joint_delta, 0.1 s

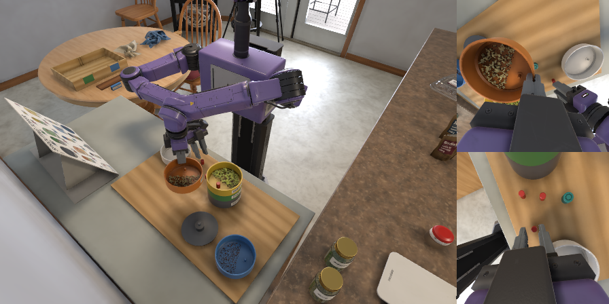R joints 80 33 95 123 -79 -84 39, 380 35 73, 10 39 -91, 97 -26 0, 26. L joints 131 17 54 88 -23 -89 37, 518 64 184, 1 0 -100, -66 -75 0, 4. Torso joints 749. Base. Camera 930 533 878, -57 -38 -73, -57 82 2

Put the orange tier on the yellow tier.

R500499499500500499501500 L541622519637471469369496 B500500500
